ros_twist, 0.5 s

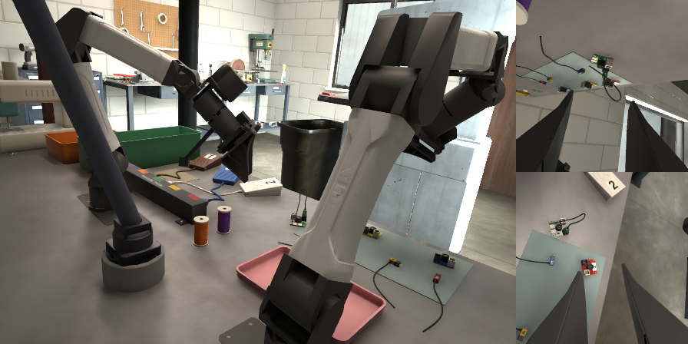R 441 -158 233, 10 73 -68, 74 41 54, 38. L 303 72 108, 46 -56 -69, 77 64 0, 54. Camera -216 -507 367, 66 68 -31, 73 -67 8

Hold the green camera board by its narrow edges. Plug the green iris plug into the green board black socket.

right_twist: {linear: {x: 0.000, y: 0.000, z: 0.000}, angular: {x: 0.00, y: 0.00, z: 0.00}}
right_gripper: {position: 0.038}
left_twist: {linear: {x: -0.009, y: 0.010, z: 0.000}, angular: {x: 0.00, y: 0.00, z: 0.00}}
left_gripper: {position: 0.054}
